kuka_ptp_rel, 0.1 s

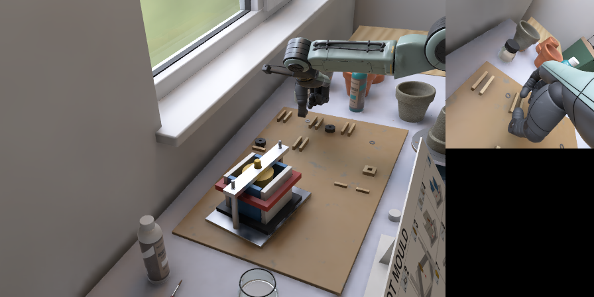R joints 2 23 63 -37 -90 96, 613 -144 815, -1 0 -100, -12 -99 0, 13, tips 22 34 129, 23 79 130, 8 53 90, -13 48 79. Torso joints 753. Camera 320 1020 1478, 38 -75 -55, -91 -41 -7

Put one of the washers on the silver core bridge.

PTP_REL {A1 1.00, A2 1.69, A3 -4.15, A4 -0.24, A5 0.90, A6 2.44}
GRIP(13.4)
